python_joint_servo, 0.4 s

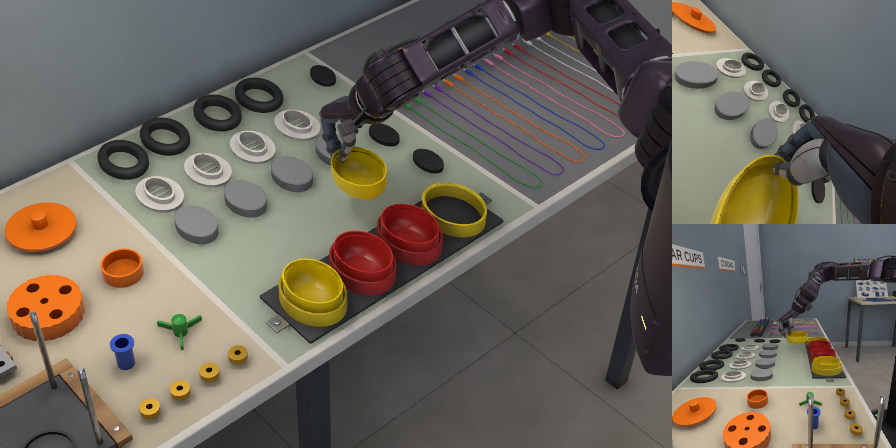R joints 101 75 -118 105 48 -66 89, 483 -419 86, 0 0 -100, 71 -70 0, 0, tips 12 34 104, 18 45 106, 5 45 104, -8 34 51, -18 33 45. Torso joints 630. Base. Camera 372 806 1061, 7 -74 -67, -100 -9 -1
arm.servo_j([1.759, 1.315, -2.066, 1.833, 0.845, -1.151, 1.547])
arm.gripper.move(0.000)
arm.move_thumb(0.012, 0.034, 0.104)
arm.move_index(0.018, 0.045, 0.106)
arm.move_middle(0.005, 0.045, 0.104)
arm.move_ring(-0.008, 0.034, 0.051)
arm.move_little(-0.018, 0.033, 0.045)
torso.move(0.630)
base.move(0.000, 0.000, 0.000)

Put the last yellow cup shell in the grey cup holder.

arm.servo_j([1.799, 1.640, -2.020, 2.175, 0.778, -1.280, 1.473])
arm.move_thumb(0.015, 0.055, 0.094)
arm.move_index(0.016, 0.032, 0.100)
arm.move_middle(0.004, 0.035, 0.099)
arm.move_ring(-0.008, 0.034, 0.048)
arm.move_little(-0.018, 0.034, 0.043)
torso.move(0.629)
